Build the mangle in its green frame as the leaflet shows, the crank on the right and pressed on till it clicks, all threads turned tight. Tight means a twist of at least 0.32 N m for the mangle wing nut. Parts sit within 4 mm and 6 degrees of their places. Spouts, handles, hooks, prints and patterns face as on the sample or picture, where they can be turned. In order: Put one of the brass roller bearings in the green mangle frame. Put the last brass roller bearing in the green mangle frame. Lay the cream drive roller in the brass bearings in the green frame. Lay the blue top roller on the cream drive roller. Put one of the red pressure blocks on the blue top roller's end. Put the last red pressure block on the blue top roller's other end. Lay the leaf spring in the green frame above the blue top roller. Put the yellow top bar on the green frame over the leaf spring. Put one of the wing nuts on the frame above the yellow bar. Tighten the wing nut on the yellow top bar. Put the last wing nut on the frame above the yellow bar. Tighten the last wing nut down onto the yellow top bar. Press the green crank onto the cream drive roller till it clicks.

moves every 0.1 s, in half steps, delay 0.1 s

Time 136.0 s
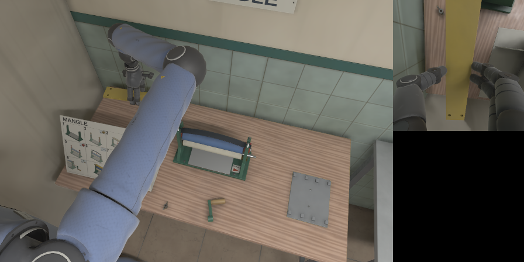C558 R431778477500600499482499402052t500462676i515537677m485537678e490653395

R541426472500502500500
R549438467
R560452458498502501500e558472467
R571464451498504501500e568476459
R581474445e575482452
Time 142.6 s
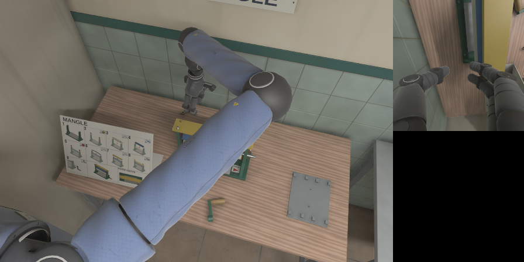C558 R495769456500600498452498412040t500469675i515532677m485532677e537643363

R453528576502514499500m500502500
R457534568502512499500
R463542558504512498500t500499500
R467550550504510498500
R472558542502508499500
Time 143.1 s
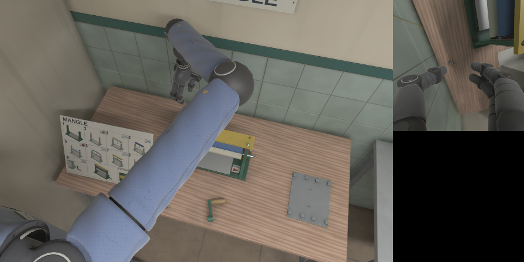C558 R484775474499600498442498419051t500463676i515536678m485536678e518652379

R476566536502508499500
R481576527
R485584521504504498500
R490590513e453562522
R493590505502502499500e455564516
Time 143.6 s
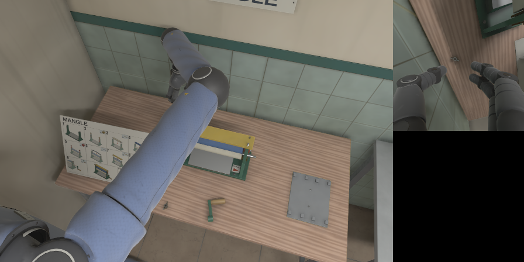C558 R477796485499600499436499423052t500462676i515536678m485536678e505667387

R496578500
R497568497
R501548497
R498534496
R497516499
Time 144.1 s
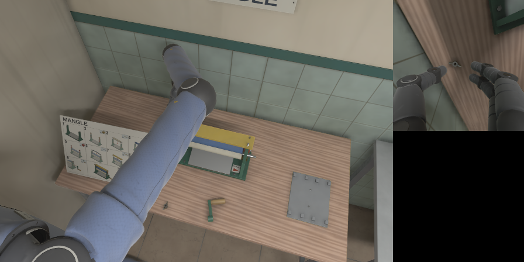C558 R476815486499600499435499424052t500462676i515536678m485536678e497680390

hold
hold
hold
R498496496
hold
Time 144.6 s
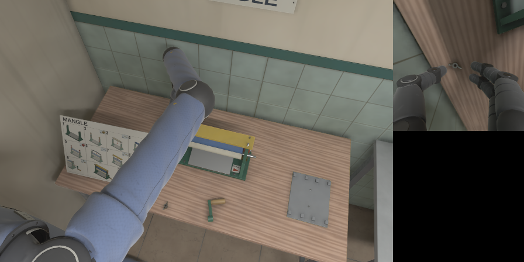C558 R476818486499600500435499424052t500462676i515536678m485536678e496681390

hold
hold
R503512503
R507528506499500498500t500502500i500498500m500498500
R506540504t500503500
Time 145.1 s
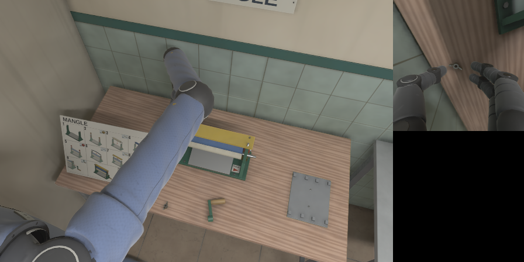C558 R477819487499600500435499424052t500462676i515536678m485536678e496682390

R503538503i500497500m500497500
R500534500t500510500i500495500m500495500
R499524498t500505500i500495500m500495500
Rt500505500i500495500m500495500
R498502496t500503500i500495500m500495500
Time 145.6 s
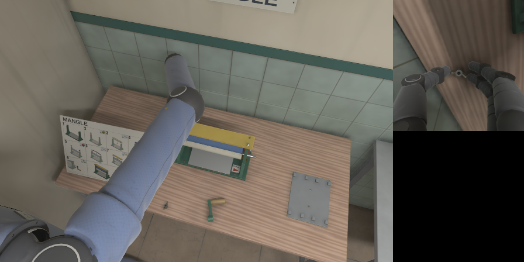C558 R478829488500600499435499424038t500470676i515531678m485531678e489690391

Rt500501500i500499500m500499500
Rt500503499i500498499m500498499
Rt500506498i500497499m500495498
Rt500507498i500496499m500494498
hold
Rt500507498i500497499m500493498
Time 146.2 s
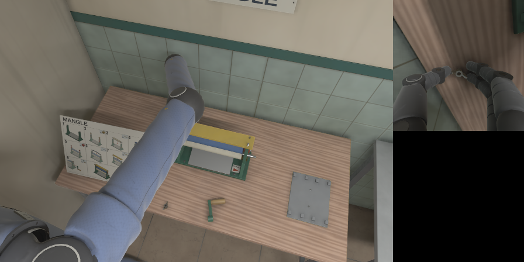C558 R478829488500600499435500424033t500472676i515525677m485530678e489690391

R498496496m500492498
hold
Rt500506499
hold
hold
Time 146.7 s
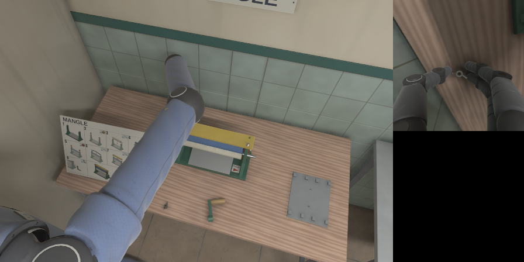C558 R478829488500600500435500424031t500473676i515523676m485531678e489690391

R498478496
R498456494
R496434491500498500500
R492422486500492500500
R494406490500476500500
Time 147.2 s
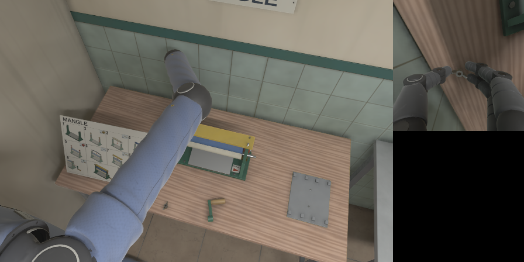C558 R478820487500600500436500423031t500473676i515523676m485531678e494684390

R495396493500458500500
R495386498498444501500e511412506
R495384498498438501500e505402507
R495386493498436501500e506406504
R498394484498434501500
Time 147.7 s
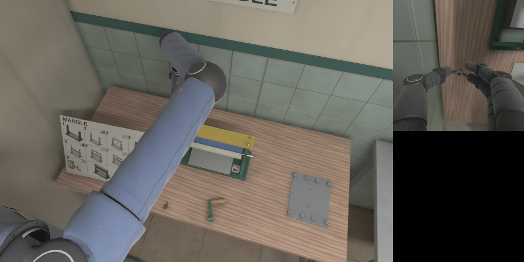C558 R478793486501600501475501403031t500473676i515523676m485531678e504661389

R498404468498434501500
R496418454498434501500
R496432439498436501500
R495444424498436501500
R495458409498436501500
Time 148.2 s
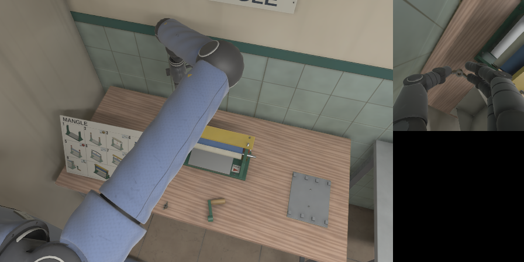C558 R478773477500600500528500404031t500473676i515523676m485531678e512638382

R494470396498434501500e557466450
R493476388500434500500e563474444
R494480386500436500500e557470444
R494478390498438501500
R492484397497442499500
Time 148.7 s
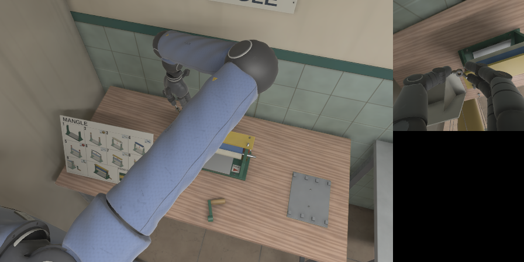C558 R477765447501600501580500441031t500473676i515523676m485531678e528625368

R494490418497454499500e540496460
R495498441498466501500e537524470
R498512464498480501500e525530483
R499518483498490501500e508524499
R498510494
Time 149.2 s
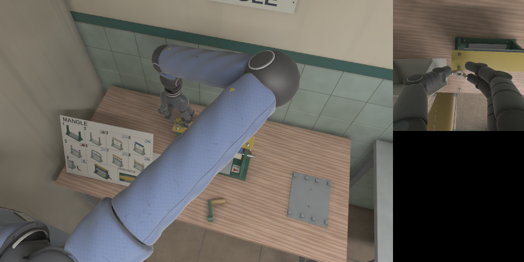C558 R477765431501600500595499470031t500473676i515523676m485531678e537623358

hold
hold
hold
R497498497
hold
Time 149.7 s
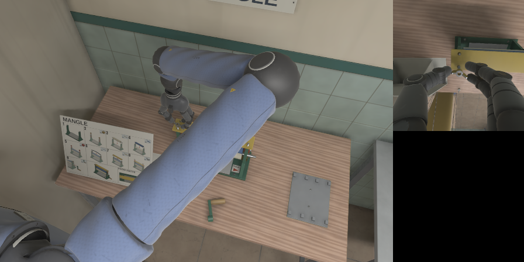C558 R477766431501600500596499470031t500473676i515523676m485531678e537624358

R497498499
hold
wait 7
R496498500
hold
hold
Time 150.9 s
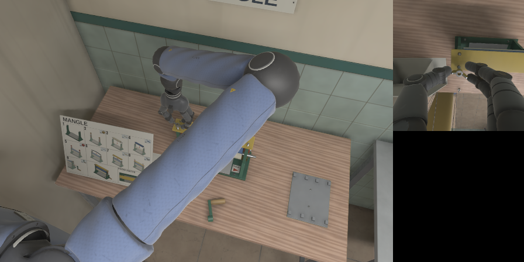C558 R477766431501600500596499470031t500473676i515523676m485531678e537624358

hold
R498502501
R499506503500498500500
R496508502
R496506500
hold
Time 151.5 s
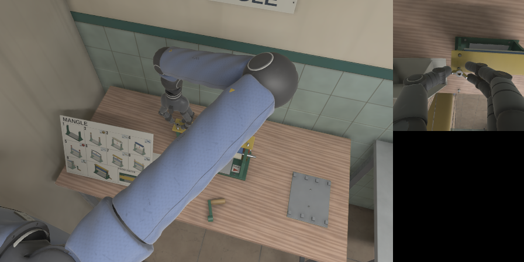C558 R477768431501600500596499471031t500473676i515523676m485531678e537625359

hold
hold
R497498499502504499500
R497502499500512500500
R499504498500524500500
R499504498500534500500
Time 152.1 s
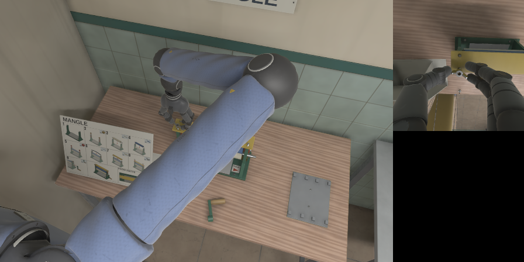C558 R477769431501600500595499468031t500473676i515523676m485531678e537626359

R501504497500542500500
R501504497500546500500
R501506497500548500500
R499504498500546500500
R498506496499540498500e503516501
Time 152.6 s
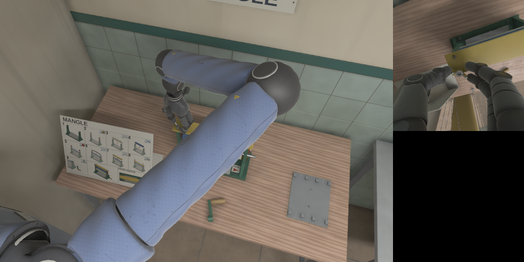C558 R478771431500600500576500435031t500473676i515523676m485531678e540632358

R499504498499534498500
R497500499500520500500
hold
hold
R497500499500500500500t500505499i500499500m500493499
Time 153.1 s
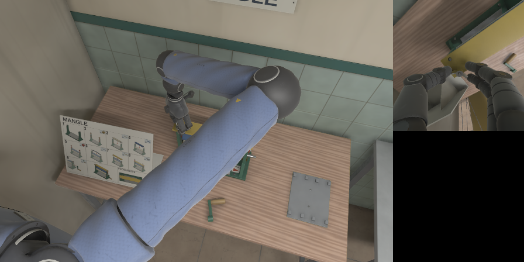C558 R478772431501600499558499419031t500474676i515523676m485531678e540634358

Rt500502500m500498500
Rt500499500i500501500m500501500
Rt500498500i500503500m500502500
Rt500496500i500505500m500503500
Rt500496500i500505500m500504500
R497496499t500495500i500505501m500502500
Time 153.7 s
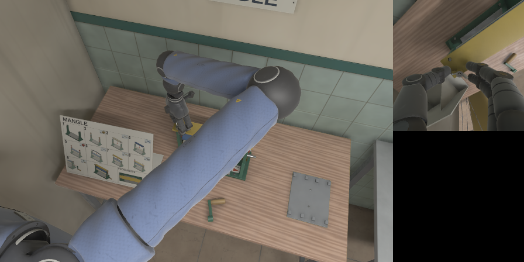C558 R478772431500600499558499419036t500471676i515526676m485533678e540634358

Rt500496500i500505501m500499500
R497496497i500504501
R488494487i500503501
R483490479t500504500i500497501m500496500
R483492475m500495500
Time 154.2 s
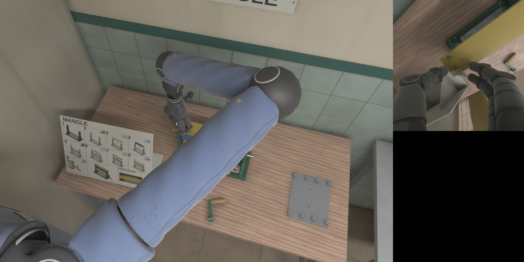C558 R477772429500600499558499419044t500466677i515532678m485533678e541634357

R490496476t500501500i500499500m500499500
R508500494t500504499i500497499m500496499
R525500513t500501500i500499500m500498500
R536498513t500504499i500496499m500497499
R539498501t500507498i500494499m500495499e516496481
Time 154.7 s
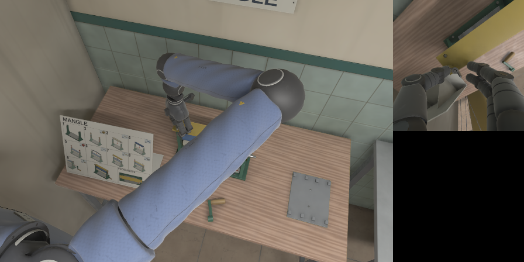C558 R478771427500600499558499419035t500471676i515528678m485529678e542634355

R536496483t500500501i500501500m500500501
R528496469t500499501m500501501
R512498456
R494498455
R475498461500500500500t500503499
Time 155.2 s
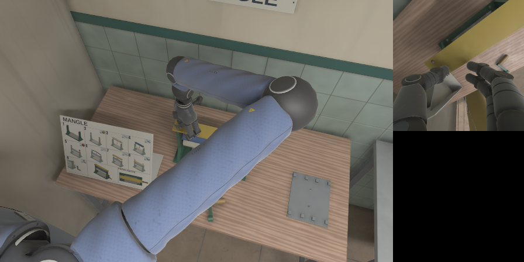C558 R486771422500600500558500419038t500468677i515528678m485528678e547633349

R457498470t500503499
R452498487t500503499
R453500506t500501500
R462500524
R476500536t500497501
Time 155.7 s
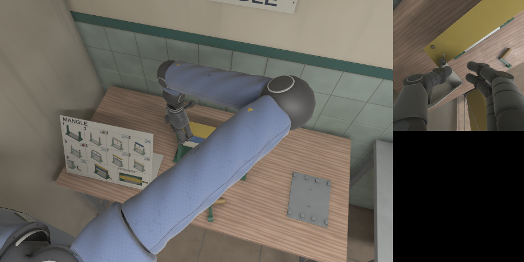C558 R478771419500600500558500418031t500474676i515528678m485528678e546634350

R495498541t500495501e481498523
R512498540
R527496530t500494502
R536498513
R541496494t500497501
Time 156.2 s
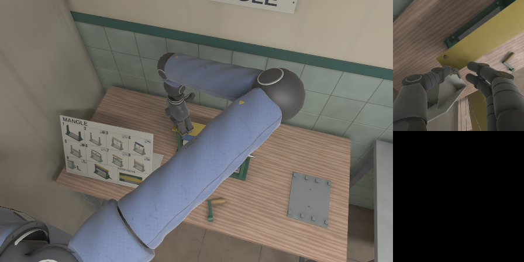C558 R479771428500600499558500419035t500470677i515528678m485528678e542633355

R534498477
R522498463t500501499
R506498456t500504499
R487498458
R470498463t500507499
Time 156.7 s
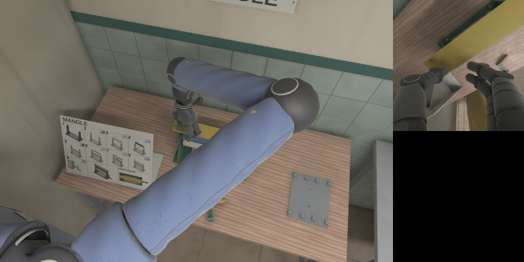C558 R486771422500600500558500419040t500466678i515528678m485528678e548633348

R453498474t500506499
R451498492t500503499e480498525
R456498514e476500531
R465498530t500499500i500498500m500498500
R480500541t500501500m500497499
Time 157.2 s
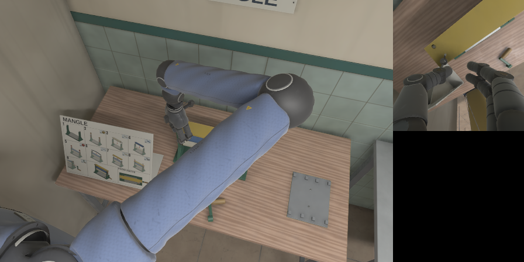C558 R477771420500600500558500418030t500475675i515528678m485528678e546633351

R494500544t500504499i500496499m500494498
R500498530t500496502i500499501m500499500
Rt500492503
Rt500490504i500501501
Rt500492502
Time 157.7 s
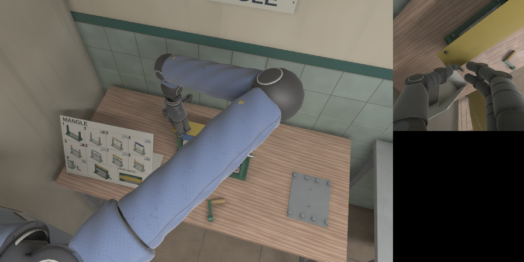C558 R476771427500600500558500419028t500475676i515526678m485525678e542634356

Rt500495501m500501500
Rt500500499
R504496505t500503499
R518496512
R531498511t500500499i500502500m500502500
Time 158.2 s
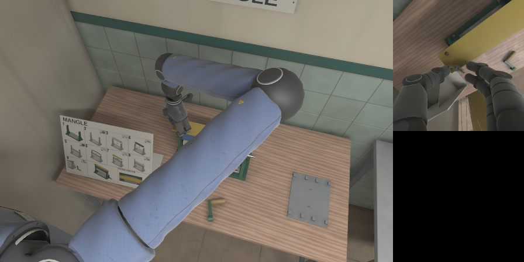C558 R477771428500600500558500419033t500471677i515526678m485526678e542634356

R539498501t500499500
R537498485
R529496471
R514496462e518496475
R500498459t500503499
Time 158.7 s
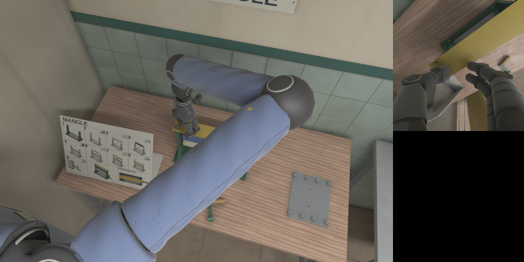C558 R486771425500600500558500419038t500467677i515528678m485528678e546634350

R486498460t500504499
R471498466t500506498
R459498478
R454498493
R456498509
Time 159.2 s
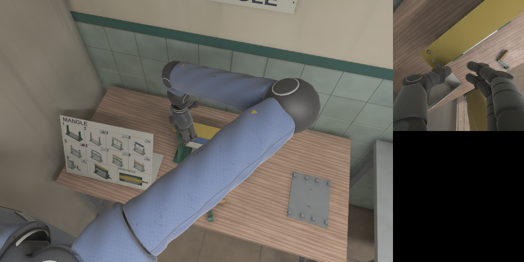C558 R482771418500600500558500418032t500474675i515528678m485528678e548633348

R464500523t500498501
R478500535t500498501i500497499m500499500
R491500541t500502500i500494498m500495499
R499498535500494500500t500506499i500490498m500491498
R501500519502486499500t500495502i500500501m500499500e489496511
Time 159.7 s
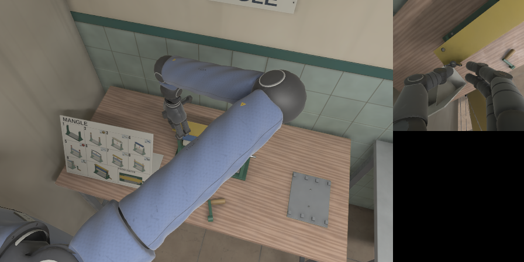C558 R476771425500600499559499419024t500479674i515525677m485525678e543634355

R499500507502484499500t500499503i500498501m500497501
R495500504i500498501m500498501
R495504504
R494504502t500505498i500494498m500495498
R494502502500504500500t500499500i500499500m500499500
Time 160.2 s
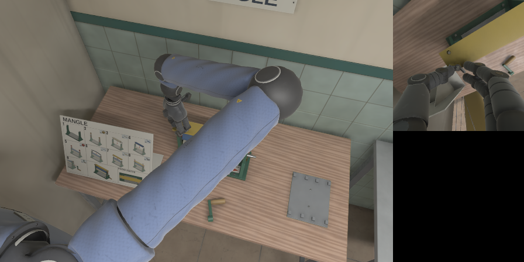C558 R476772427500600500565500424018t500480676i515520678m485520678e541633357

R494498500500508500500
R494498500500522500500
R494496500500540500500t500498501
R494498502500562500500
R495498504500582500500e503524501
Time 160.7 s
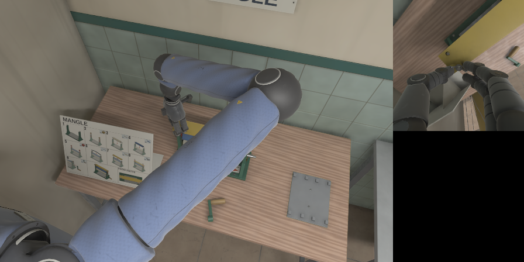C558 R475773428500600500547500412018t500479677i515519678m485520678e541635357

R498498505500596500500
R498496505499600498500
R498498505500600500500
R498498505500600500500e506530498
R500498504500592500500
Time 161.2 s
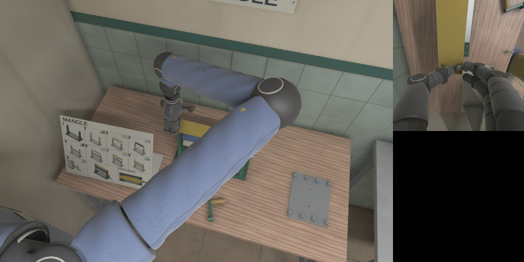C558 R475773429500600500472500404018t500479677i515519678m485520678e543642356

R500498504500578500500
R501498502500566500500
R501496502500562500500e505516496
R501498502500548500500
R498498501500524500500
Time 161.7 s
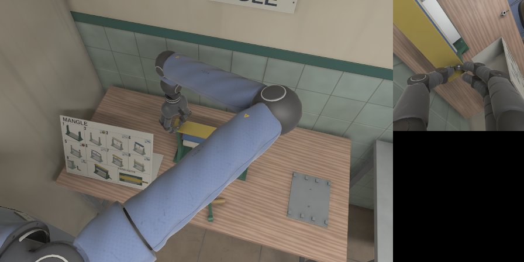C558 R476773431500600500414500449018t500479677i515520678m485520678e544647355

hold
hold
R497496499500522500500
R500496500500544500500t500501500
R501498502500554500500t500501500
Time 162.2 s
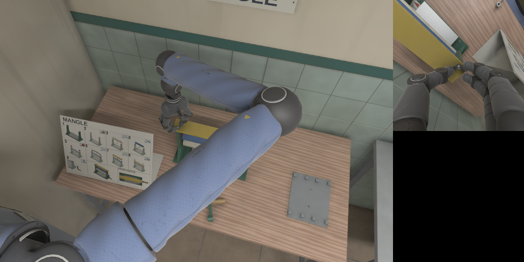C558 R476773431500600500407500464019t500478677i515520678m485520678e544648355

R500498500500554500500e503512497
R500496500500554500500
R500496500500554500500e500496500
R500496500500554500500e497482503
R498496501500550500500i500499500
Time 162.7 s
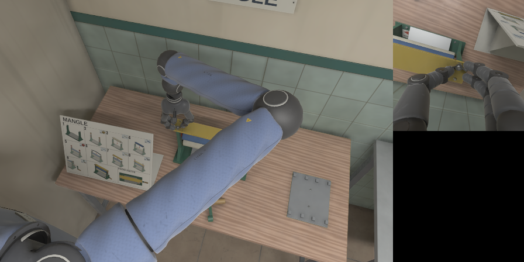C558 R477773431500600500401500512018t500479677i515520678m485520678e545650354

R498498501500532500500
hold
hold
hold
R500496500500518500500e498500501
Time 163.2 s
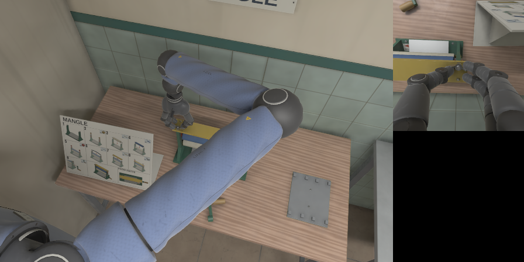C558 R477773431500600500405500530019t500478677i515519678m485520678e545649354

R502496499500538500500t500502499
R502496499500546500500
R502494499500546500500
R500494500500546500500e503502497
R500494500500546500500e498478501
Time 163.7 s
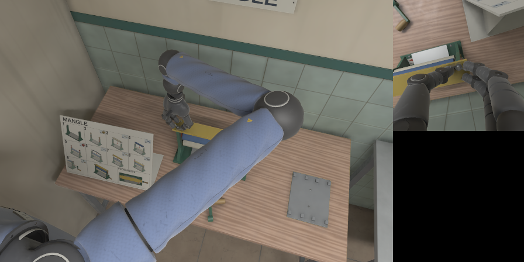C558 R478773430500600500419500559019t500479677i515520678m485520678e546650354

R500494500500546500500t500502499i500500499
R500494500499544498500e502496499
R500494500501530497500m500499500
R503496501501516497500
R503496501
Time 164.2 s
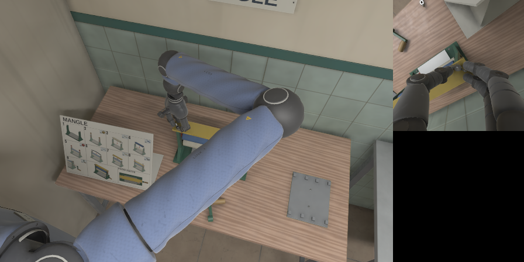C558 R478772430500600499439500579021t500477677i515519677m485522678e545648354

Rt500507497i500497499m500495498
R503496501501508497500t500511496i500494498m500492497
R501494502501494497500t500514495i500492498m500490497
R499486503501480497500t500515495i500493498m500490497
R496466502501480497500t500509497
